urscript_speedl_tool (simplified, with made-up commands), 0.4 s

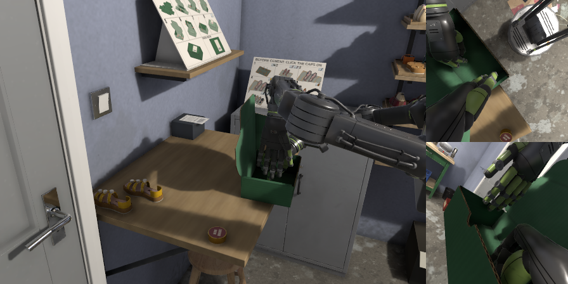R 204 582 997, -35 90 -25, -75 -43 -49, 0, tips 21 44 80, 16 52 126, 6 44 74, -10 41 66, -22 39 60. L 179 441 838, -28 54 -80, -17 -84 -51, 29, tips 55 -104 75, 27 -143 97, 5 -152 103, -18 -145 98, -40 -123 85. Base. Camera 1515, 1 41 91, 100 -1 0

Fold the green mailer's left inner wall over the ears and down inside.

right: speedl(in_tool([0.001, 0.001, 0.000, 0.00, 0.00, 0.00]), a=5)
right: rq_move(255)
right: set_thumb([0.000, 0.000, 0.000])
right: set_index([0.001, -0.006, -0.003])
right: set_middle([0.000, 0.000, 0.000])
right: set_ring([0.000, 0.000, 0.000])
right: set_little([0.000, 0.000, 0.000])
left: speedl(in_tool([0.006, -0.011, 0.031, 0.68, 0.04, -0.06]), a=5)
left: rq_move(177)
left: set_thumb([0.000, 0.000, 0.000])
left: set_index([0.000, 0.000, 0.000])
left: set_middle([0.000, 0.000, 0.000])
left: set_ring([0.000, 0.000, 0.000])
left: set_little([0.000, 0.000, 0.000])
set_base([0.000, 0.000, 0.000])
